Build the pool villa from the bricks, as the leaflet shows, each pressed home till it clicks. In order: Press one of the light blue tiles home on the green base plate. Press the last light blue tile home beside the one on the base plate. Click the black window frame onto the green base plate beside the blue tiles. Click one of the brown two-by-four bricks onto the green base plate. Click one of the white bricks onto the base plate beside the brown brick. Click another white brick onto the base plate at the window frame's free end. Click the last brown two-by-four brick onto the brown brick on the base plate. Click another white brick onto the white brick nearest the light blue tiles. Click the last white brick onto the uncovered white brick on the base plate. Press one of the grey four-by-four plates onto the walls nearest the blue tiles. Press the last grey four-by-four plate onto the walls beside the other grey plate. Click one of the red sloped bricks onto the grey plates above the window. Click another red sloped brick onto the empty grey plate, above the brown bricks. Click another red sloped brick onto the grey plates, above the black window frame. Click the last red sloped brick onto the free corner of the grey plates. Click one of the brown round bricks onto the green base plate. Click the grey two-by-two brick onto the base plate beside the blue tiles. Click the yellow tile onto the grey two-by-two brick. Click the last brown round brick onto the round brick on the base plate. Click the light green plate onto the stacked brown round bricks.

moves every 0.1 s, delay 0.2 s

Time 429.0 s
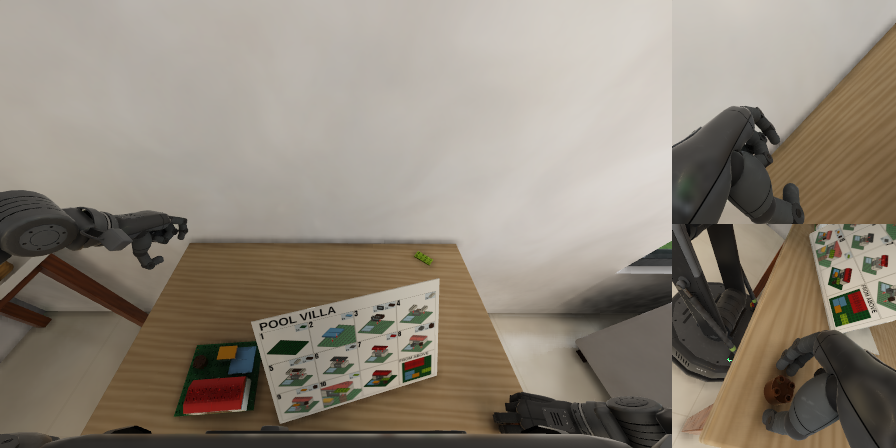C547 R606680250499600500401500516049t515515625i524578626m506579625r490540566l479539560e637558231 L406606325500600500474500403032t515485608i516420609m507456574r490460566l478461559e362547234 E500547

Rt500505500i500494500m500496501
Rt500504500i500494500m500496501
Rt500504500i500494500m500495500
Rt500505500i500494500m500494500
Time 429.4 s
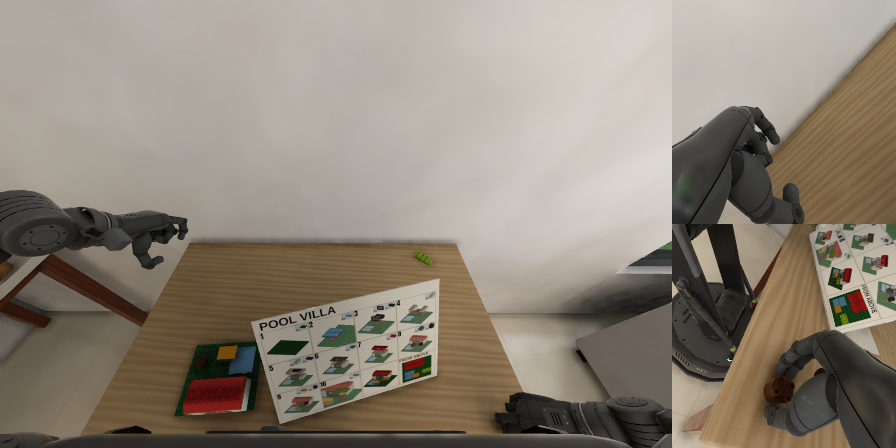C547 R606680250499600500401500516036t515521625i524571626m506573625r490540566l479539560e637558231 L406606325500600500474500403032t515485608i516420609m507456574r490460566l478461559e362547234 E500547

Rt500505500i500494500m500494500
Rt500500499i500499500m500494500
Rt500505499i500496499m500498499
Rt501512497i499494498m500496498r500500498l500500498
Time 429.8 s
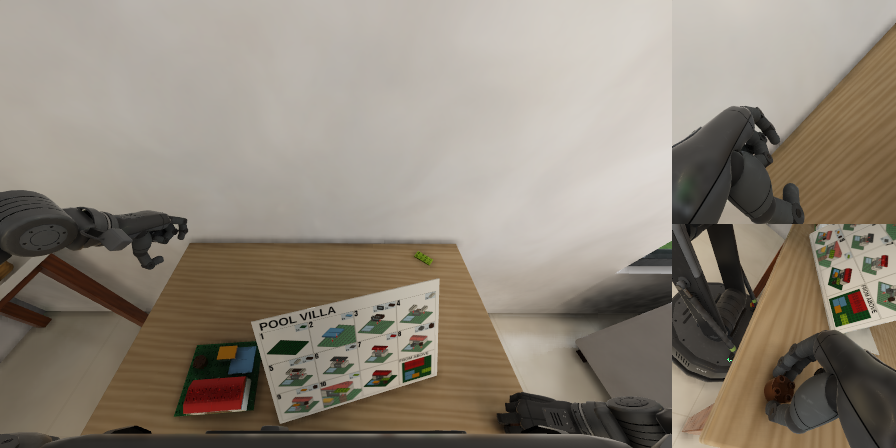C547 R606680250499600500401500516027t515524625i524565626m506567626r490540566l479539560e637558231 L406606325500600500474500403032t515485608i516420609m507456574r490460566l478461559e362547234 E500547

Rt501519495i499491497m500495497r500500497
Rt501515497i499493498l501500497
Rr500500497l501501497
Rr499500497
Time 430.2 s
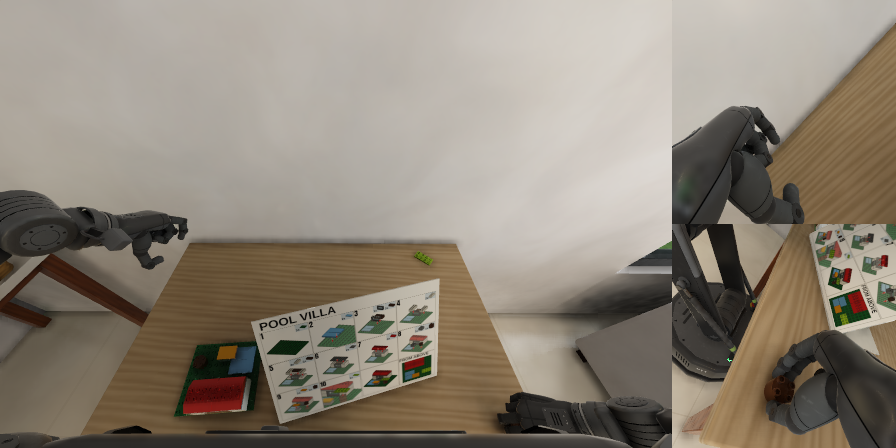C547 R606680250499600500401500516025t515525624i524564626m506566626r491540564l479539558e637558231 L406606325500600500474500403032t515485608i516420609m507456574r490460566l478461559e362547234 E500547

Rl500500498
Ri498492498r500500497l500500498
R499496501
R499489501r500501497l500501498
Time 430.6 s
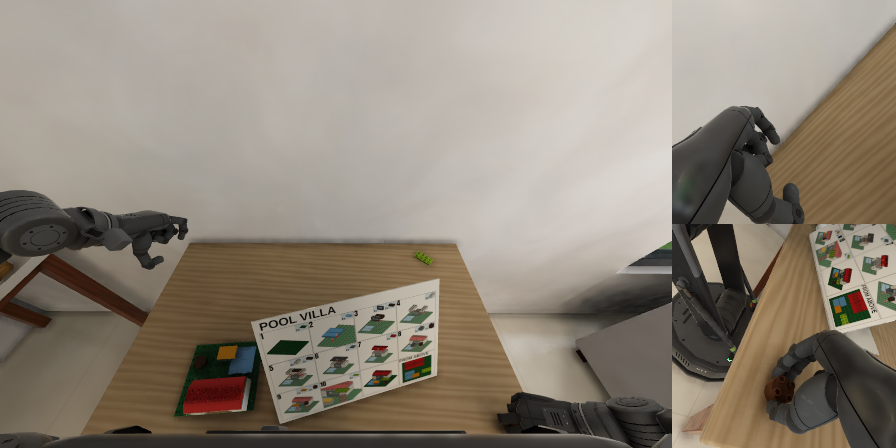C547 R606680250499600500401500516025t515525625i524564626m507566625r490540561l479540555e637558231 L406606325500600500474500403032t515485608i516420609m507456574r490460566l478461559e362547234 E500547

R500479501l500501498
R500471501t502515496
R499466506500502500500m499494498r500501498
R498465514500504500500t502516496l500501499
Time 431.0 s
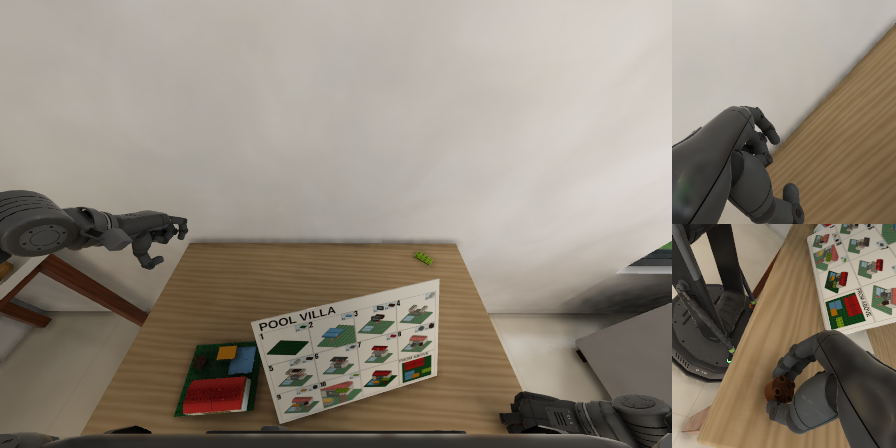C547 R606676250499600500401500516025t515525625i524564626m506566625r490541558l478540553e637556225 L406606324500600500474500403032t515485608i516420609m507456574r490460566l478461559e362547233 E500547

R495470526500507500500i499491497m500493497r500501499
R492481540500510500500t502518495i499490497m500492497r499502499
R490491549500513500500
R489496553500514500500
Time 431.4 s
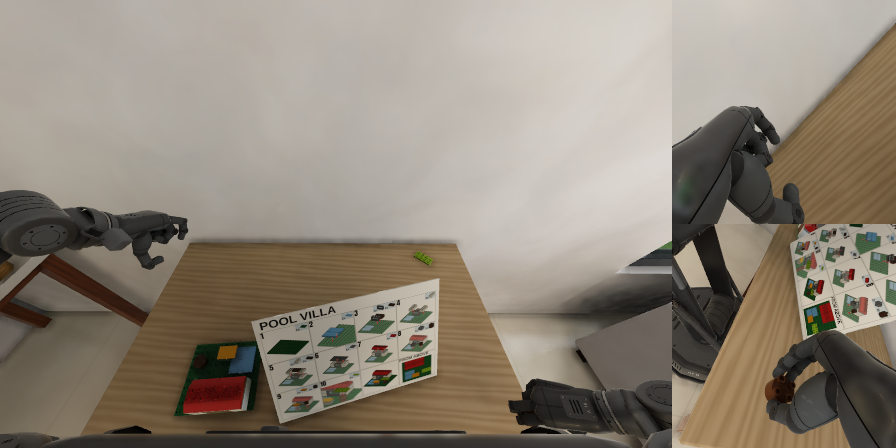C547 R605662256500600500402500522025t515526624i524564626m506566625r490542556l478541551e635548216 L406606325500600500474500403032t515485608i516420609m507456574r490460566l478461559e362547234 E500547

R487496552500515500500
R486493552500516500500
R483488550500516500500
R481482548500516500500
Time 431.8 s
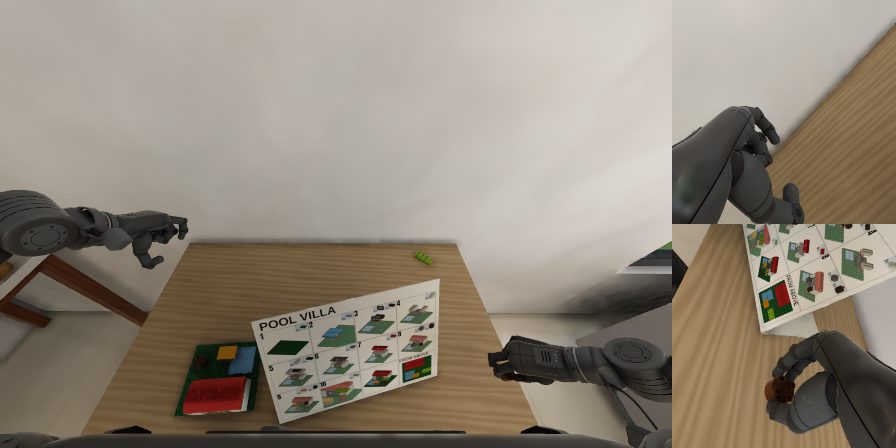C547 R600660276500600500408500540024t515526624i524564626m506566625r489543556l478542551e637551224 L406606325500600500474500403032t515485608i516420609m507456574r490460566l478461559e362547234 E500547

R479477545500517500500
R478472541500517500500
R476469537500516501500
R475465535500516500500
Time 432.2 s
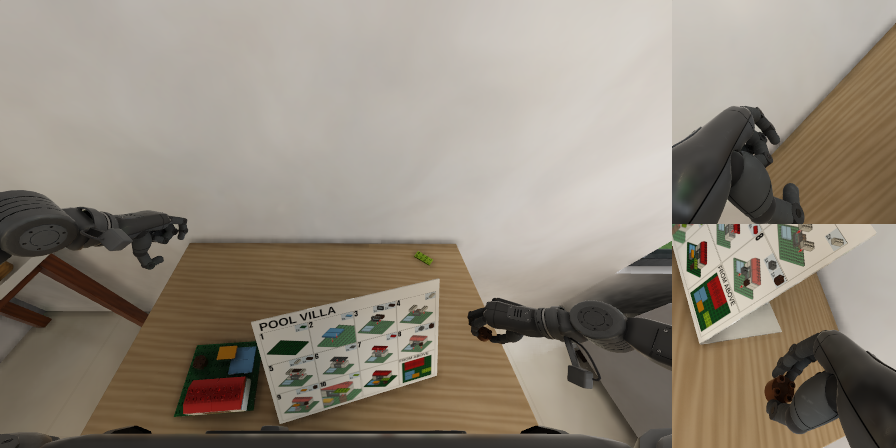C547 R593653296500600500420500560024t515526624i524564626m506566625r489543556l478542551e637554231 L406606324500600500474500403032t515485608i516420609m507456574r490460566l478461559e362547233 E500547

R475464532500516500500
R476462530500516500500
R475462528500515500500
R474460528500515500500
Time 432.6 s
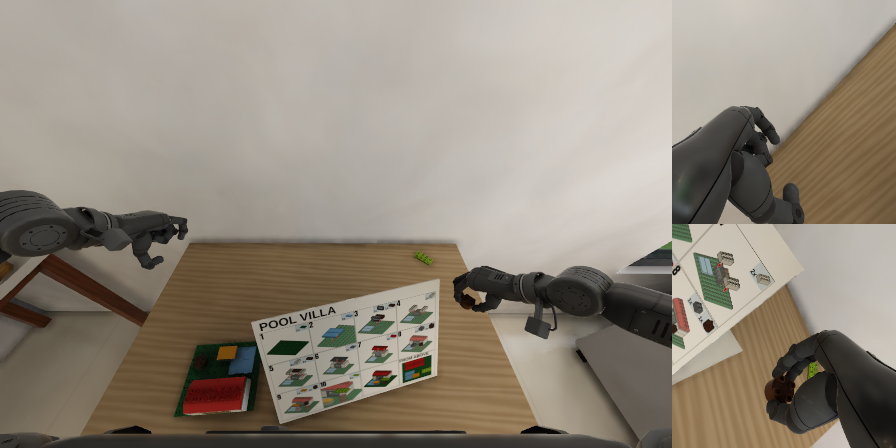C547 R583639311500600500436500576024t515526624i524564626m506566625r489543556l478542551e637556236 L406606324500600500474500403032t515485608i516420609m507456574r490460566l478461559e362547233 E500547

R475461528500516500500
R475461529500516501500
R476464527500514501500e492505537
R479468523500512500500e491500536
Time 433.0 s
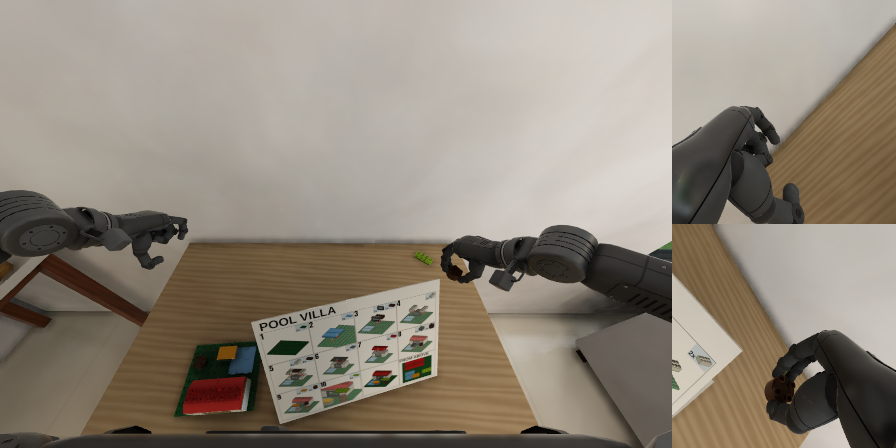C547 R572622323500600500454500589024t515526624i524564626m506566625r489543556l478542551e636560245 L406606324500600500474500403032t515485608i516420609m507456574r490460566l478461559e362547233 E500547

R484474518500510500500
R488481513500507500500
R493488508500504500500
Rt503518495i498490497
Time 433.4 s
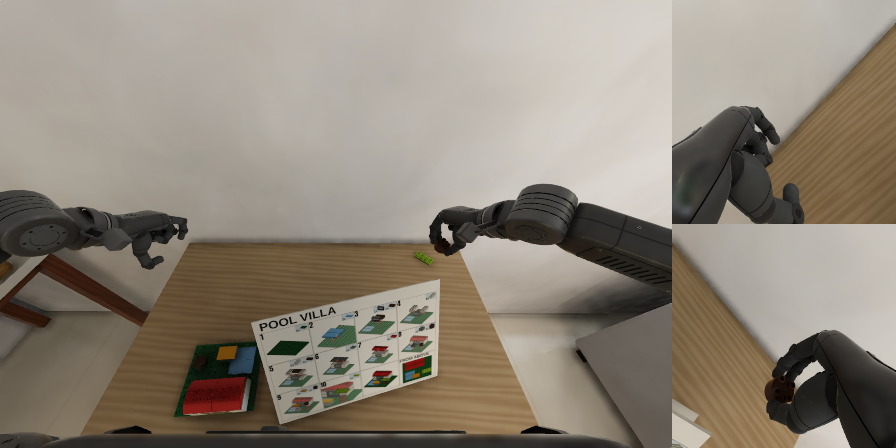C547 R563609332499600500470500596024t515526624i524564626m506566625r489543556l478542551e633560259 L406606324500600500474500403032t515485608i516420609m507456574r490460566l478461559e362547233 E500547

R500499501
hold
hold
hold
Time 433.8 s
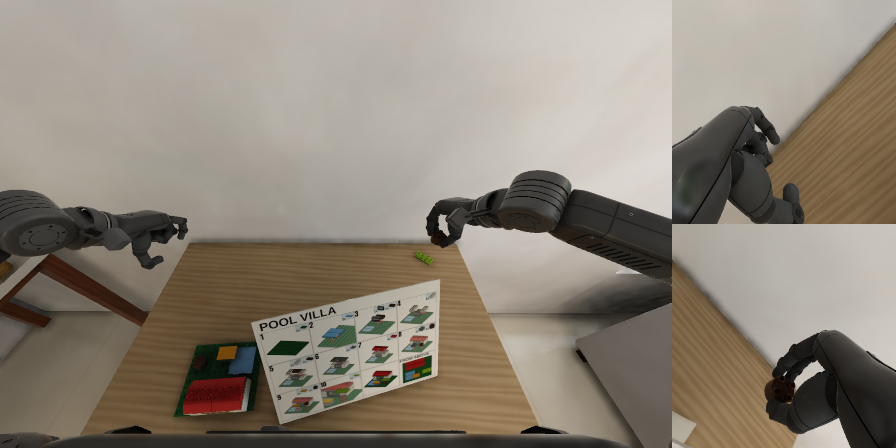C547 R561606334500600500474500597024t515526624i524564626m506566625r489543556l478542551e632560263 L406606324500600500474500403032t515485608i516420609m507456574r490460566l478461559e362547233 E500547

hold
R501501499
hold
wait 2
B499502503
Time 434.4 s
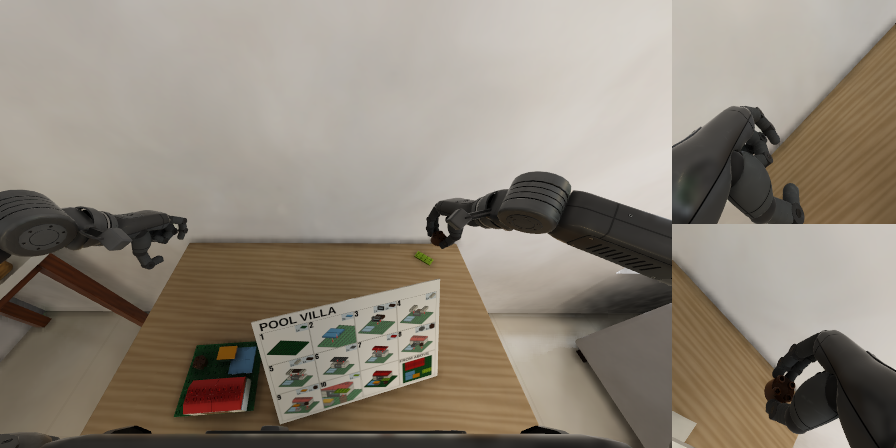C547 R562606334500600500474500597024t516526624i524564626m506566625r489543556l478542551e632560263 L406606324500600500474500403032t515485608i516420609m507456574r490460566l478461559e362547233 E500547

B494509513
L500499500 B487518528
B480527544
B475535555
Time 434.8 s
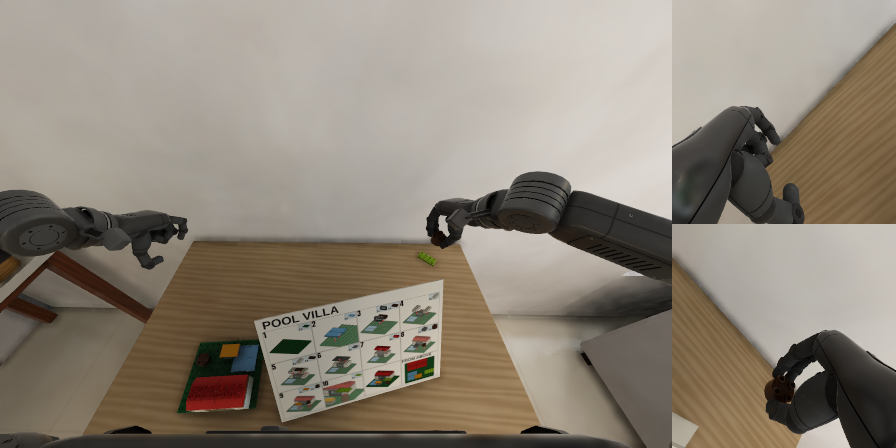C548 R561607334499600500474500597024t516526624i524564626m506566625r489543556l478542551e631560261 L406606324499600500474500403032t515485608i516420609m507456574r490460566l478461559e362547234 E500547

B470541565
B466544571
B464546575
R502499498 B465545572
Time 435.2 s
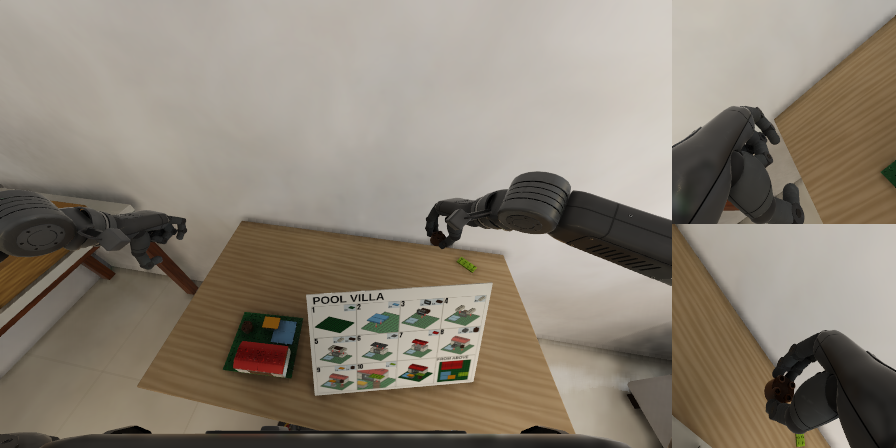C548 R561606334500600500474500596024t516526624i524564626m506566625r489543556l478542551e635560260 L406606324500600500474500403032t515485608i516420609m507456574r490460566l478461559e365546238 E500547

B467543569
B470539564
B475533554
B481526541
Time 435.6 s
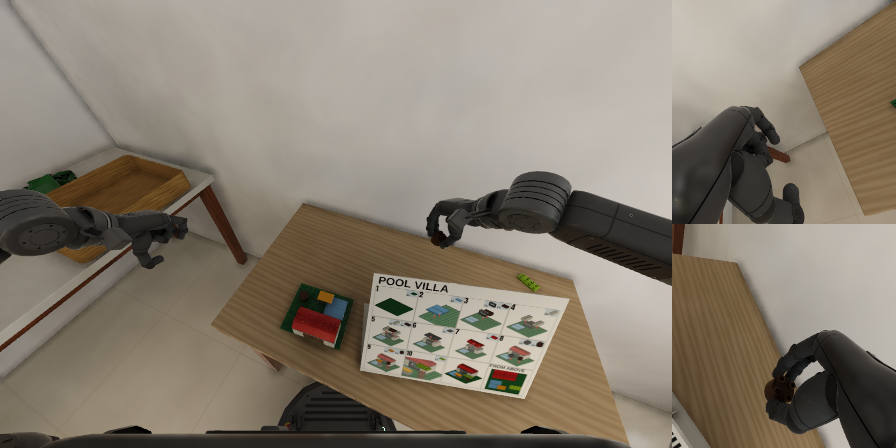C547 R562606334500600500474500596024t516526624i524564626m506566625r489543556l478542551e636560261 L407606325500600500474500403032t515485608i516420609m507456574r490460566l478461559e365547238 E500547

B488517527
Rt501518495m500493498 B495507512
hold
hold
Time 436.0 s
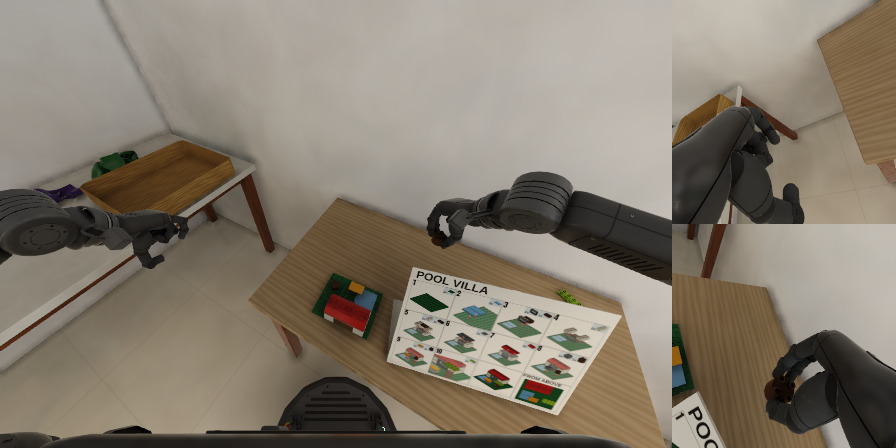C547 R563606335500600500474500597024t516526624i524564626m506566625r489543556l478542551e634560263 L408606325500600501474501403032t515485608i516420609m507456574r490460566l478461559e364547236 E500547

hold
hold
hold
hold
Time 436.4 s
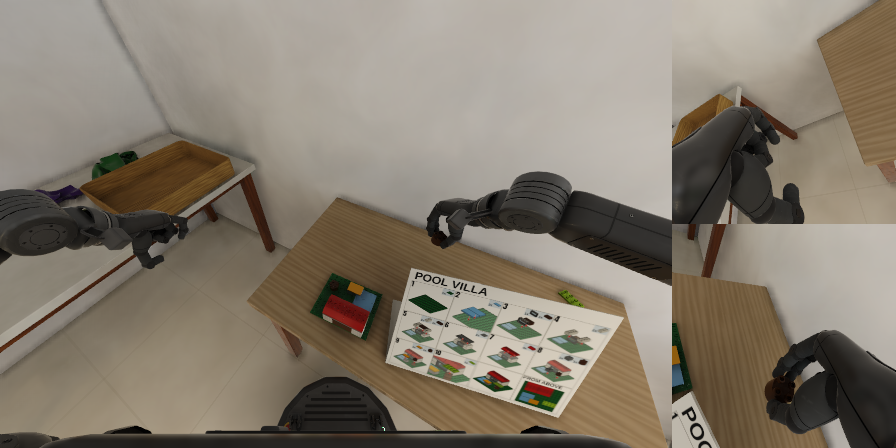C548 R561606334499600500474500597024t515526624i524564626m506566625r489543556l478542551e631560262 L406606324500600500474500403032t515485608i516420609m507456574r490460566l478461559e361547233 E500547

hold
hold
hold
R492507501500503500500
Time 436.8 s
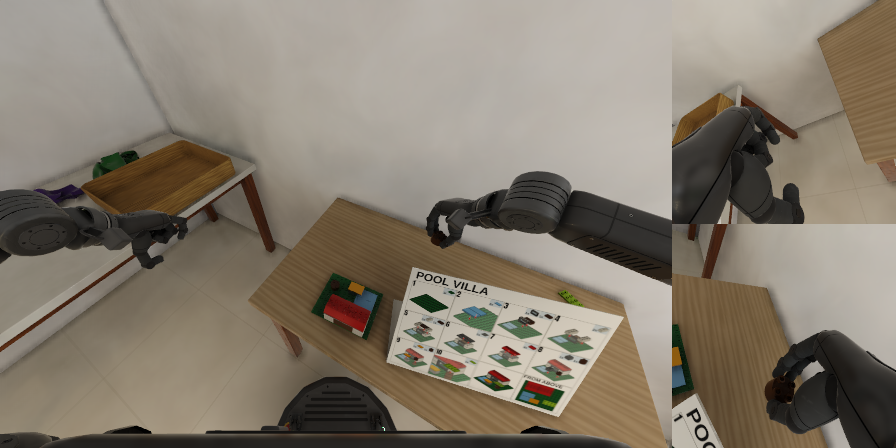C547 R562606334500600500474500597024t515526624i524564626m506566625r489543556l478542551e632560263 L407606325500600500474500403032t515485608i516420609m507456574r490460566l478461559e363547233 E500547

R481516502500507500500
R470525503500510500500
R463530505500512500500
R460533505500514500500
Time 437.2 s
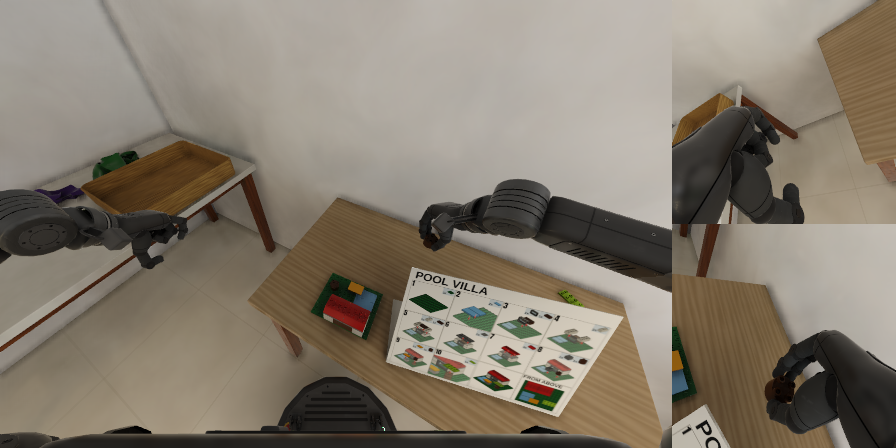C547 R556611335500600500480500598024t515526624i524564626m506566625r489543556l478542551e630562267 L406606324500600500474500403032t515485608i516420609m507456574r490460566l478461559e362547233 E500547

R460534505500514500500
R461534504500514500500e459527538
R461534504500514500500
R460534504500514500500
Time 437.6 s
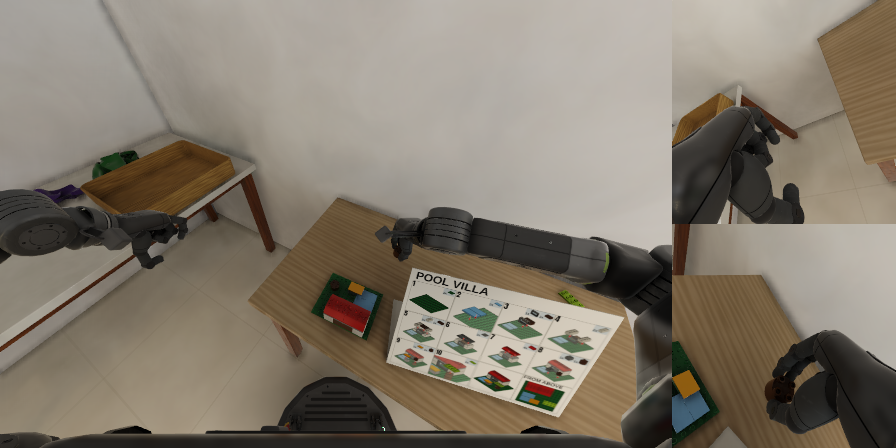C547 R540625337500600500499500600024t515526624i524564626m506566625r489543556l478542551e618573283 L407606324500600500474500403032t515485608i516420609m507456574r490460566l478461559e362547233 E500547

R460534504500514500500
R461533504501514500500
R461534504501514500500e448526516
R461534503500514500500
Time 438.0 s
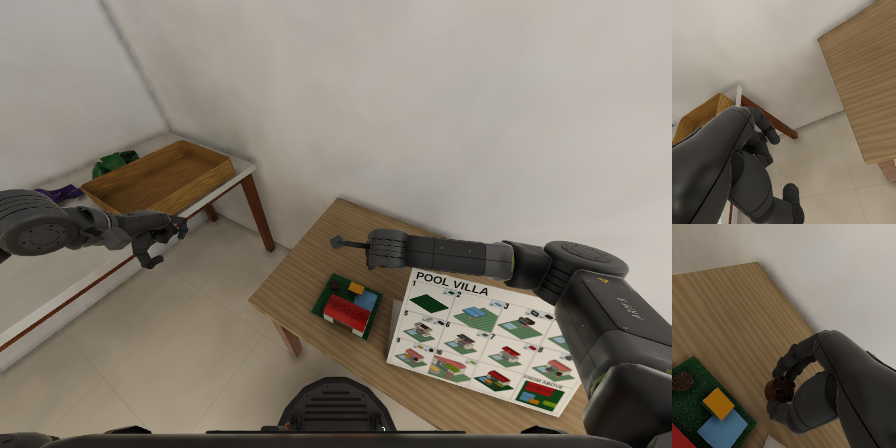C547 R523639339500600499520501598024t515526624i524564626m506566625r489543556l478542551e599585296 L407606324500600500474500403032t515485608i516420609m507456574r490460566l478461559e363547233 E500547

R463533504500513500500
R466535503500512500500
R472535502501510500500
R482532501501507500500e470514496
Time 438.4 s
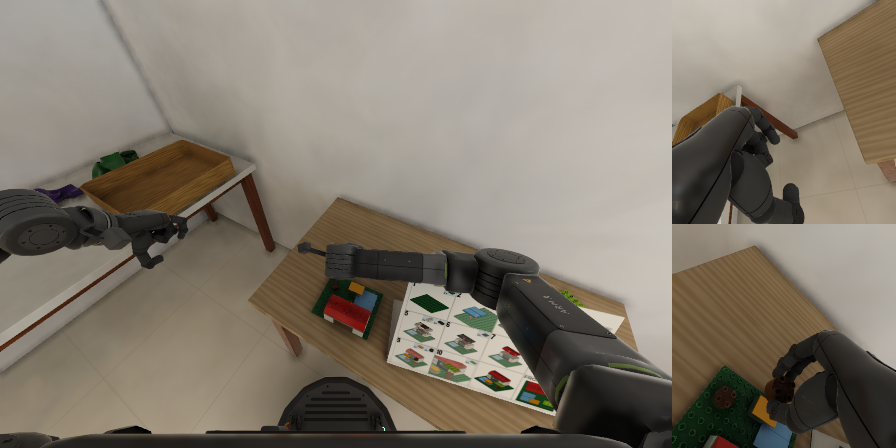C547 R507654340500600500539501592024t515526624i524564626m506566625r489543556l478542551e577596300 L407606324500600500474500403032t515485608i516420609m507456574r490460566l478461559e363547233 E500547

R490528501
R497521501500501500500
R500515499
R501506500
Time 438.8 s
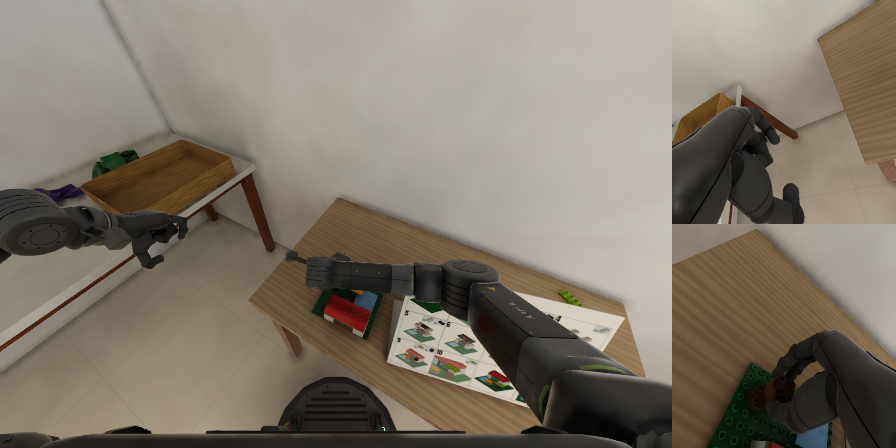C547 R500667341500600500546500589024t515526624i524564626m506566625r489543556l478542551e564603299 L407606324500600500474500403032t515485608i516420609m507456574r490460566l478461559e363547233 E500547

hold
hold
R501499499
hold
hold
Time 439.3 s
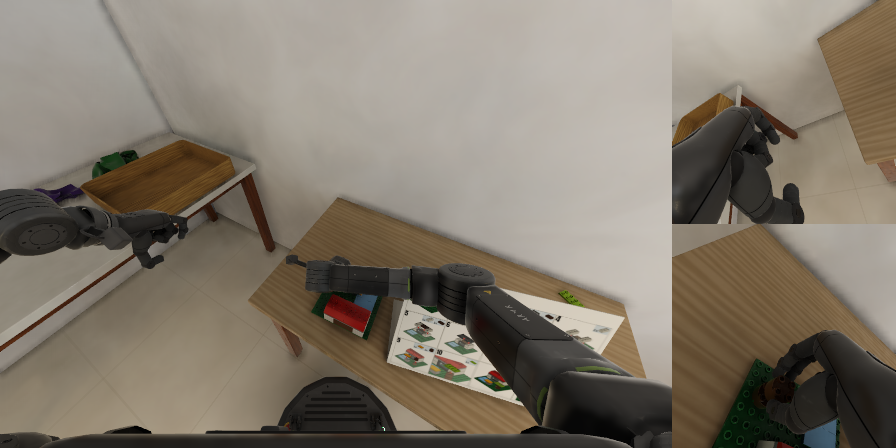C547 R500670341500600500547500588024t515526624i524564626m506566625r489543556l478542551e563605298 L407606324500600500474500403032t515485608i516420609m507456574r490460566l478461559e363547233 E500547

hold
hold
Rt503518495i498489497
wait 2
R500503499
R499507499
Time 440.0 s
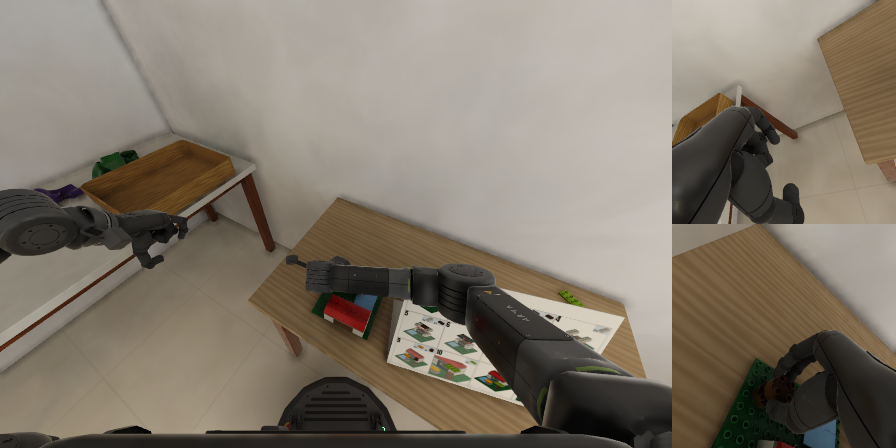C547 R500670341500600500547500588024t515526624i524564626m506566625r489543556l478542551e563605298 L407606324500600500474500403032t515485608i516420609m507456574r490460566l478461559e363547233 E500547

R499507499
R500504500
hold
R501500499
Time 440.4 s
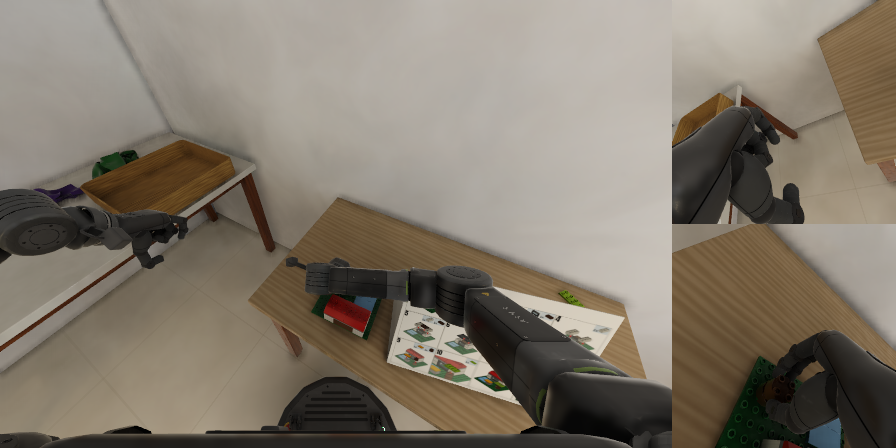C547 R499672341500600500547500588024t516526624i524564626m506566625r489543556l478542551e562606297 L407606324500600500474500403032t515485608i516420609m507456574r490460566l478461559e363547233 E500547

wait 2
Rt501509498i499494499m500496499
R501499500t500499500i500499500m500499500
R501498500i500501500m500501500
R501496500t500499500i500502500m500502500
R501490499t500499500i500502500m500503500
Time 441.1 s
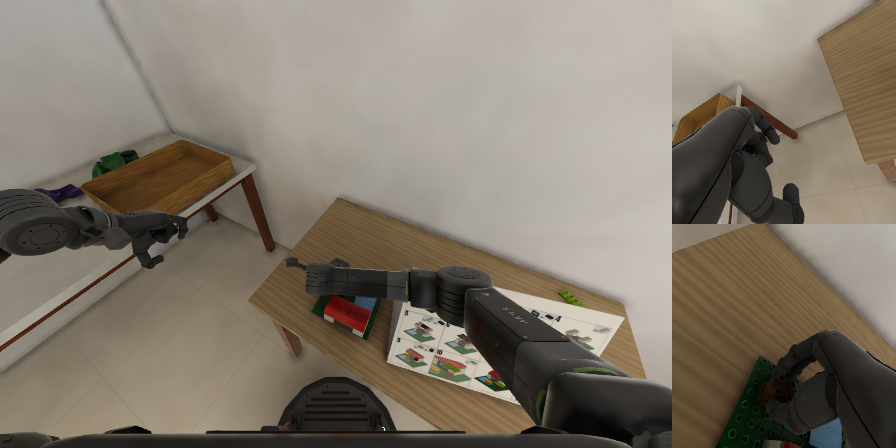C547 R499672341500600500547500589026t515525624i524565626m506567626r489543556l478542551e562606297 L407606324500600500474500403032t515485608i516420609m507456574r490460566l478461559e363547233 E500547

R501486499t500498500i500503500m500503500
R501487500t500495500i500507500m500505500r500498504l501498502
R500489499t500497500i500506499m500503499r500499503l501497503
R499491495497499502500r500498507l501498505
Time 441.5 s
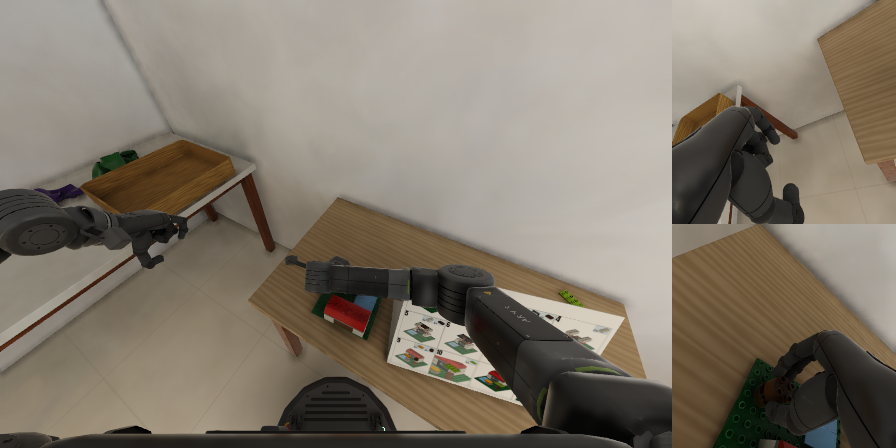C547 R499669341500600500547500589030t515523625i524567626m506570626r489543556l478542551e563605298 L407606324500600500474500403032t515485608i516420609m507456574r490460566l478461559e363547233 E500547

R497492490493499504500r500500504e504496502
R496493488492498505500r500500504l500500503e504496502
R495494489493498504500r500500502
R498501492495499502500r500500502l500500502
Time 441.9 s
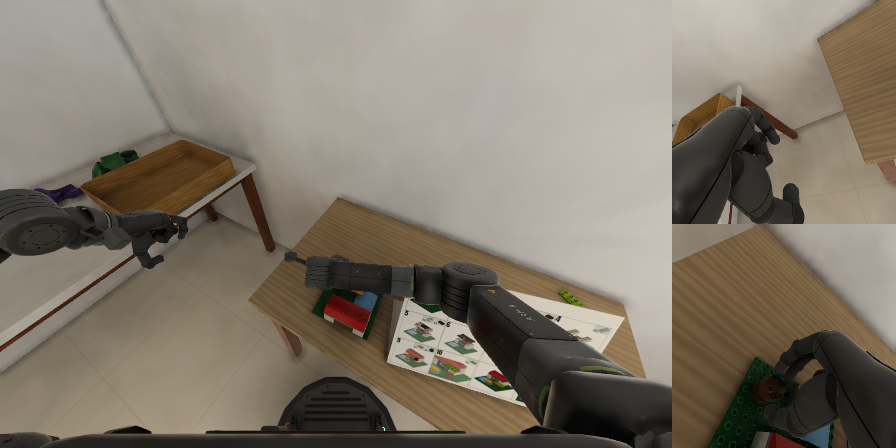C547 R498666339498600495546505589038t515520625i524573625m506573625r490541562l479539556e564604298 L407606324500600500474500403032t515485608i516420609m507456574r490460566l478461559e363547233 E500547

R500508496r500500502
R501511499499500501500t500501500l501500502
R501510499r500499501
R501509499499500501500r500499501
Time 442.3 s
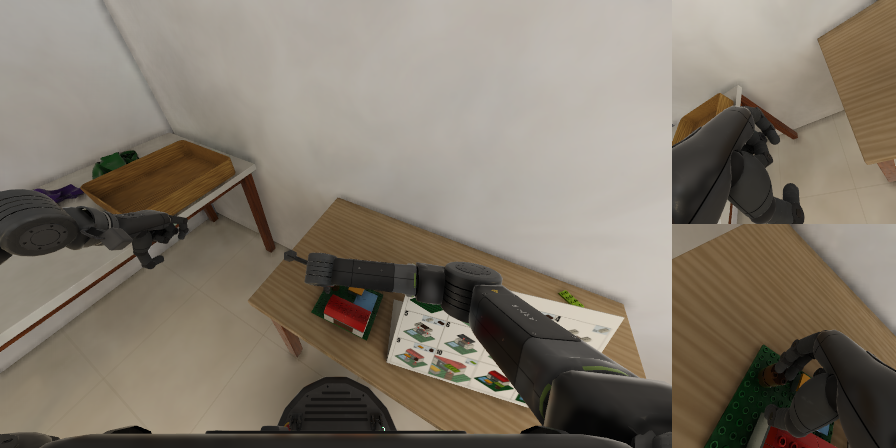C547 R497666335494599488544513589038t515520625i524573625m506573625r490541564l478539558e565604298 L407606324500600500474500403032t515485608i516420609m507456574r490460566l478461559e363547233 E500547

R500511497m500501501
R500511498
R500511497m501502502
R500512497497500501500
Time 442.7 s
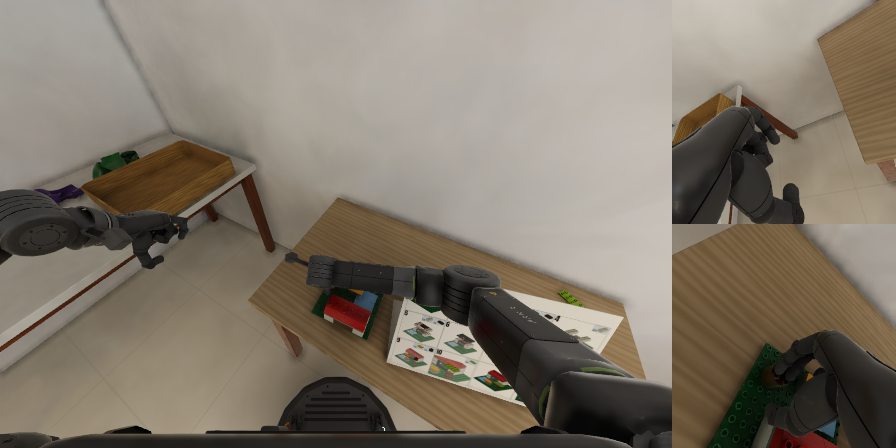C547 R497669336493599488544514589035t515521625i524571625m506572624r490540566l479539559e565605298 L407606325500600500474500403032t515485608i516420609m507456574r490460566l478461559e363547234 E500547

R500513497i500504501m501503503
Ri500505502m501504504
R500512496i501506502
R500508496497499501500i501507502m501505505
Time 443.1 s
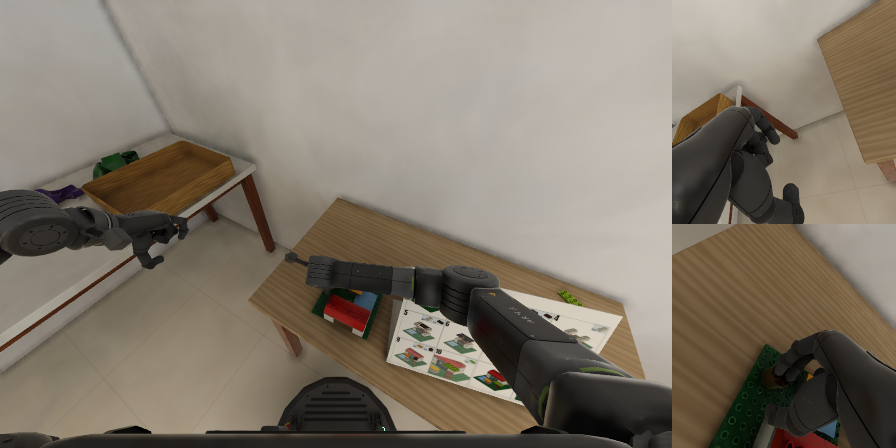C547 R496669337494599489544513589034t515521625i523570625m506570623r490540566l479539559e564605298 L407606325500600500474500403032t515485608i516420609m507456574r490460566l478461559e363547234 E500547

R501501497498499500500i501507501m502506504
R501490498502500499500i501507501
R501478498505500498500i500505500e500492506
R500469499508500497500i500499499m500500499e499488509
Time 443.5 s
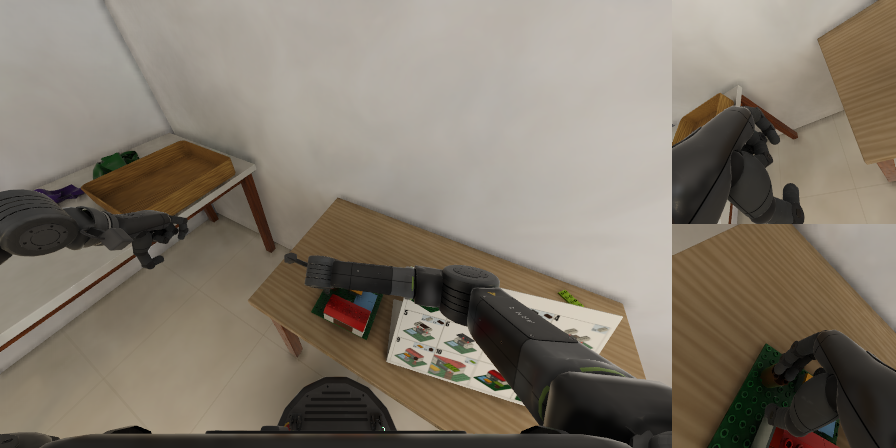C547 R496668336494599489544512589037t515521625i524573626m506572626r490540566l479539559e564605298 L407606325500600500474500403032t515485608i516420609m507456574r490460566l478461559e363547234 E500547

R501469499508500496500i500496499m499497498
R501480499505500497500i500496499m499497498
R501491499
hold
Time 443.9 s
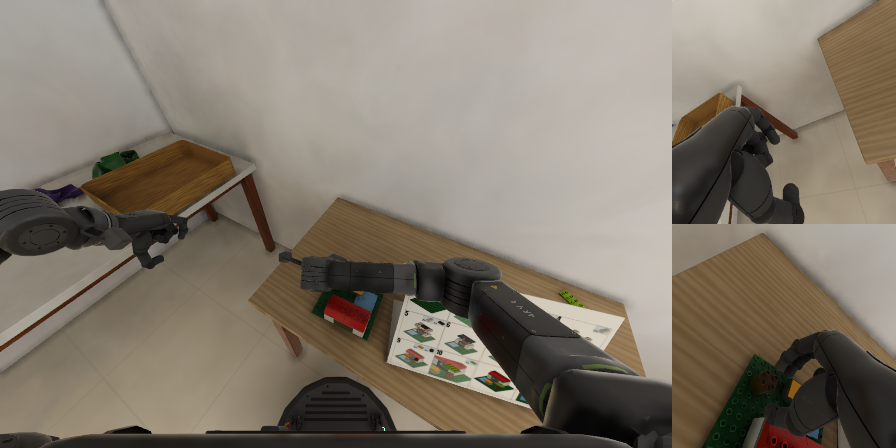C547 R497658335499600499544502590039t515521625i524575626m507575627r490540566l479539559e564602300 L407606324500600500474500403032t515485608i516420609m507456574r490460566l478461559e363547233 E500547

hold
hold
Rt500496500i499505501m499496498
Rt500486501i497516502m498483487
Rt500475500i496523501m499475471
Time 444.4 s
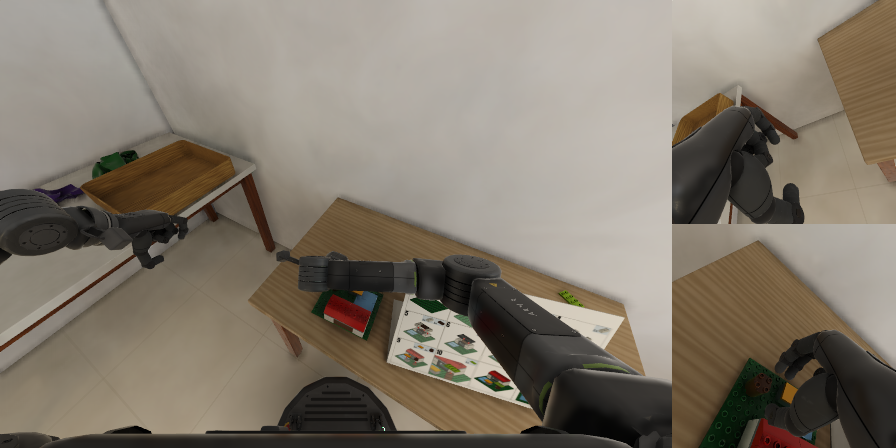C547 R497656335500600500544500590037t515521625i524573625m507573626r490540566l479539559e564601300 L407606324500600500474500403032t515485608i516420609m507456574r490460566l478461559e363547233 E500547

Rt501472498i495523498m501476456
Rt501479497i494518496
Rt500489498i495510497m501498482
Rm500499494
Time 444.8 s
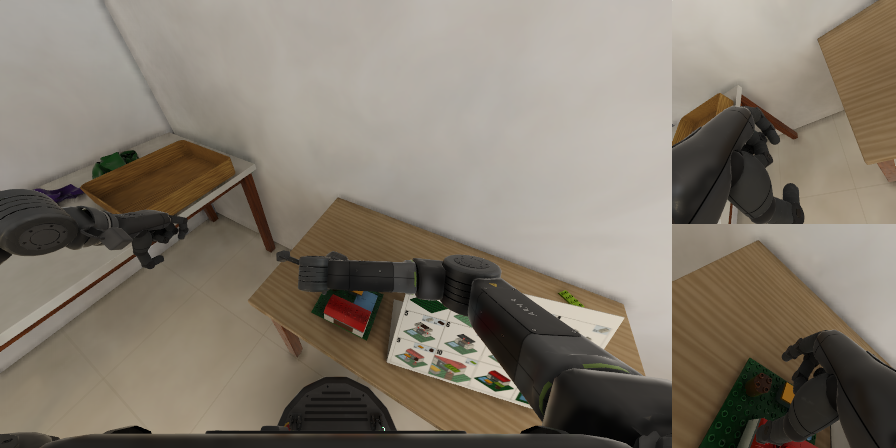C547 R497656335500600500544500590062t515495624i519598626m506545588r490540566l479539559e564601300 L407606324500600500474500403032t515485608i516420609m507456574r490460566l478461559e363547233 E500547

Rm500500496
hold
Rm500500498
hold
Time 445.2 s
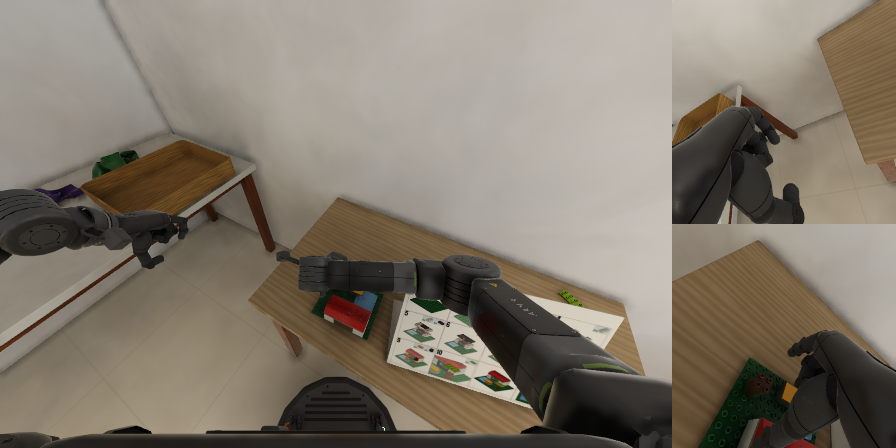C547 R497656335500600500544500590072t515487623i515605623m506544576r490540566l479539559e564601300 L407606324500600500474500403032t515485608i516420609m507456574r490460566l478461559e363547233 E500547

Rt500501500i500496501
R500493500t500506502i500487502
R500483500t500511502i500482497
R501471500t500514501i500485494
R502463499t500512498i500488486
R501458499t500509495i501489486e500482511
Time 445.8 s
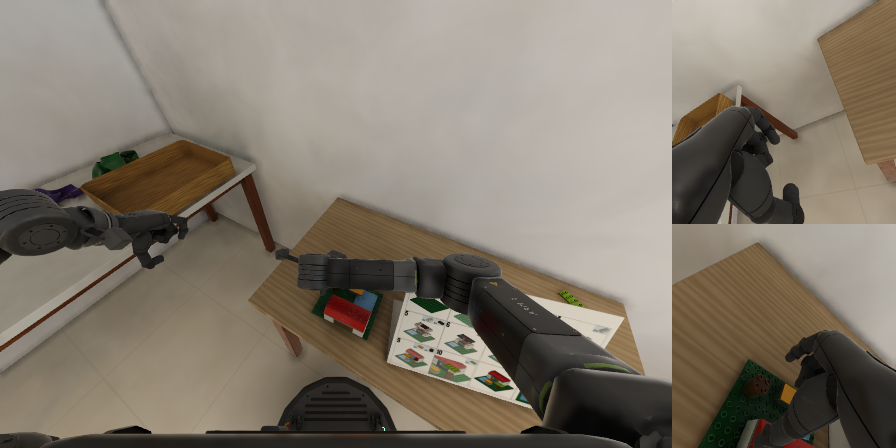C547 R497653335500600500544500590060t515493624i515593625m506543575r490540566l479539559e564600301 L407606324500600500474500403032t515485608i516420609m507456574r490460566l478461559e363547233 E500547

R501457499t500509489i500495492e499477513
R501456500t501511484i501497495e499468516
R501457500t501510486i500498498e499460518
R501457500t500504501i501496498m500500499e499457517
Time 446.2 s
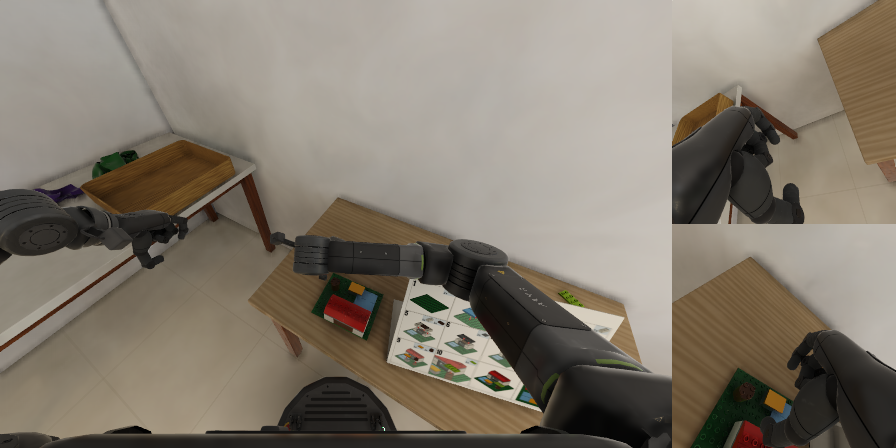C547 R497636335500600500544500590037t515508620i516577609m506543575r490540566l479539559e565593305 L407606324500600500474500403032t515485608i516420609m507456574r490460566l478461559e363547233 E500547

R501457500t499497502i500499500e499457514
R501460499t500501498e499458511
R501466499t500506496i501495499m500500499r500500499l500500499e499462508
R501474499t501513495i502489496m500500497r500500497l500500497e499470505
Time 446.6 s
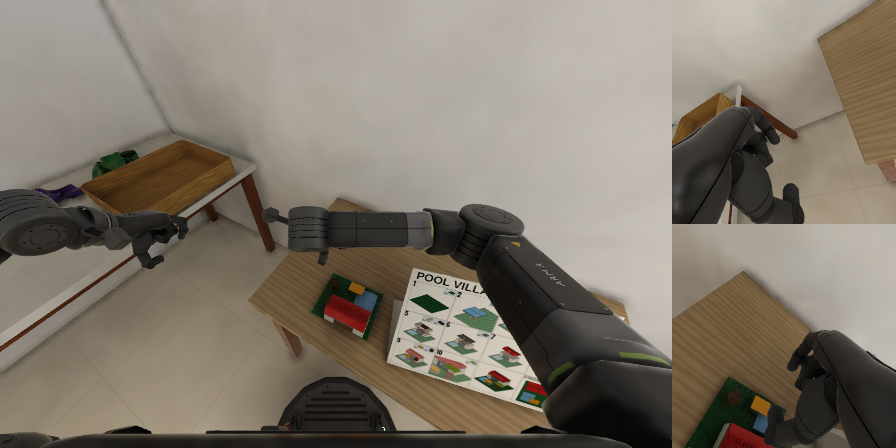C547 R497619335500600500544500590028t516516612i516574607m506544574r490540566l479539559e565576311 L407606324500600500474500403032t515485608i516420609m507456574r490460566l478461559e363547233 E500547

R501480499t500499498i500501500m500500501r500500501l500500501e499478503
R502488499t500496499i499504502l500500501e500486502
R501495500t500495499i499508502r500500502e500494501
Re499500500
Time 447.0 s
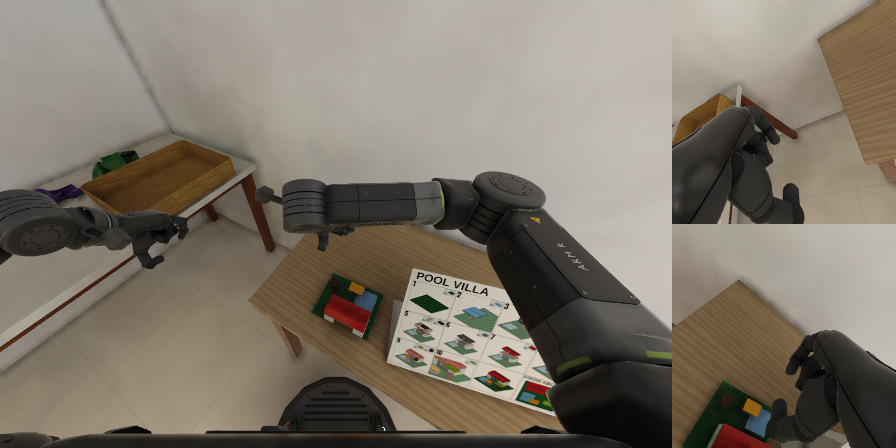C547 R497607335500600500544500590017t516524607i518568605m506543572r490540564l479539558e565563314 L407606324500600500474500403032t515485608i516420609m507456574r490460566l478461559e363547233 E500547

R501498500
hold
hold
B500495500
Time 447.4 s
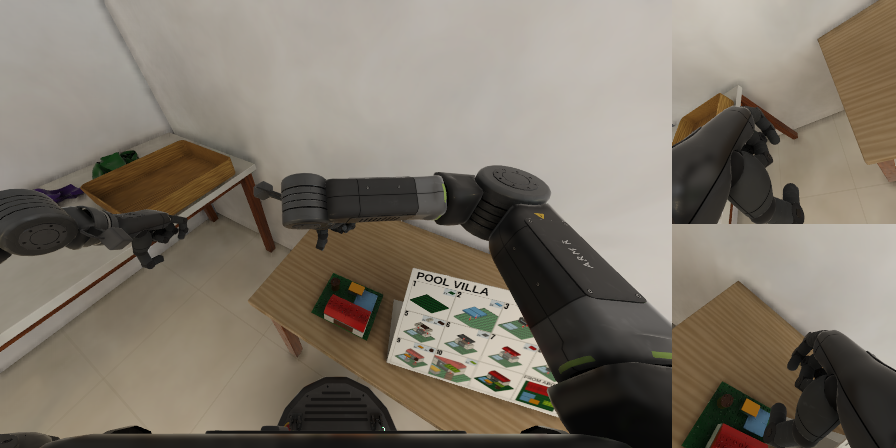C547 R497606335500600500544500590026t516519606i517576607m506543574r490540566l478539559e565562314 L407606324500600500474500403032t515485608i516420609m507456574r490460566l478461559e363547233 E500547

B499484500
B497470500
B496457500
B495447500
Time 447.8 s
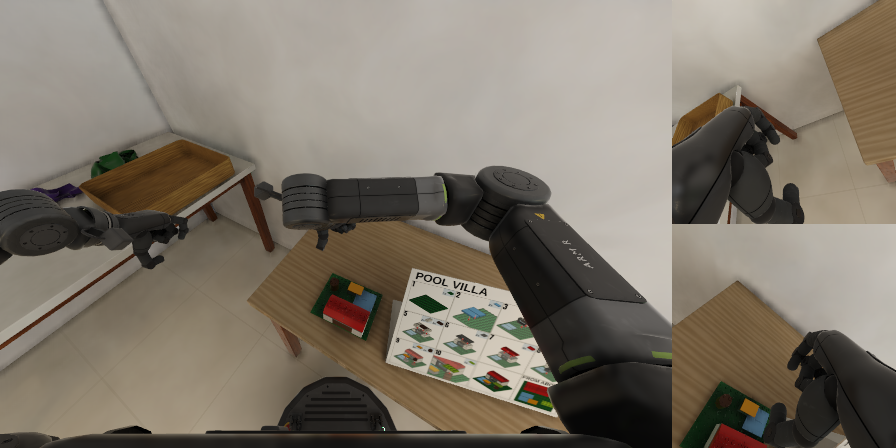C547 R498606335501600500544500590026t516519606i517576607m506543574r490540566l478539559e567562314 L408607324500600500474500403032t515485608i516420609m507456574r490460566l478461559e365547233 E500547

B495440501
B495438501
B495439501
B495445500
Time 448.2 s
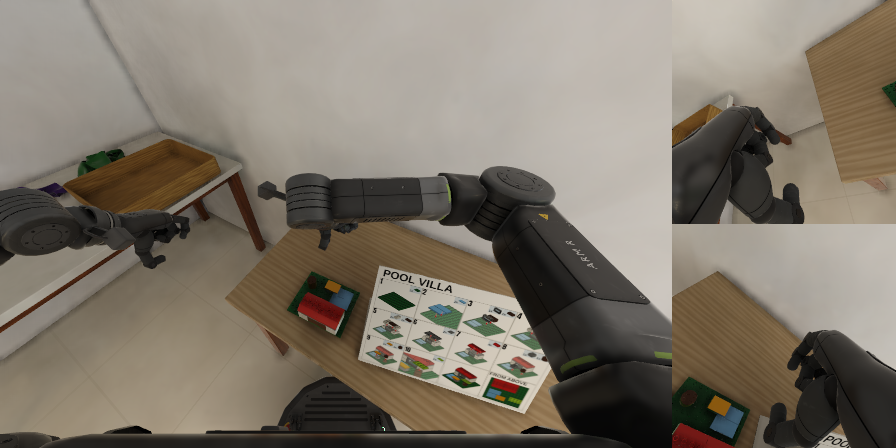C547 R498606335500600500544500590026t516519606i517576607m506543574r490540566l478539559e566562314 L408606324500600500474500403032t515485608i516420609m507456574r490460566l478461559e363548234 E500547

B496453500
B497464500
B498477500
hold
